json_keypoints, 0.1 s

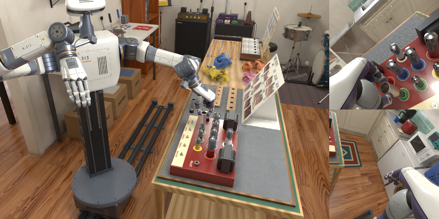R 524 -167 336, 0 0 -100, 100 0 0, 96, tips 15 -12 123, 21 106 124, 4 106 125, -13 107 122, -28 104 102. L 616 330 165, 0 -1 -100, -71 -71 1, 12, tips 16 -27 124, 15 -64 125, 7 -45 63, -10 -43 56, -22 -41 51. Base. Camera 1399 -341 788, -74 44 -51, 50 86 2
{"right": {"points": [523.8, -166.6, 456.3, 465.8, -166.6, 336.4, 581.8, -166.6, 336.3], "thumb": [14.9, -12.0, 123.1], "index": [21.1, 105.6, 124.2], "middle": [4.0, 106.3, 125.3], "ring": [-12.5, 106.7, 121.6], "little": [-28.1, 104.4, 102.2]}, "left": {"points": [616.7, 331.0, 284.9, 604.9, 319.0, 165.0, 627.7, 341.7, 164.8], "thumb": [15.5, -27.4, 124.0], "index": [15.1, -64.1, 125.2], "middle": [6.6, -45.0, 62.6], "ring": [-10.0, -43.1, 55.6], "little": [-21.8, -41.4, 51.3]}, "base": [0.0, 0.0, 0.000]}

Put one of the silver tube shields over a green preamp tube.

{"right": {"points": [523.7, -166.5, 456.4, 465.7, -166.5, 336.4, 581.7, -166.5, 336.4]}, "left": {"points": [616.6, 331.0, 279.9, 609.2, 323.3, 159.9, 623.4, 337.4, 159.8], "thumb": [16.3, -38.2, 121.4], "index": [17.5, -52.8, 122.1], "middle": [6.5, -45.0, 62.5], "ring": [-10.1, -43.4, 55.4], "little": [-21.2, -40.8, 52.0]}, "base": [-0.1, 0.1, 0.000]}
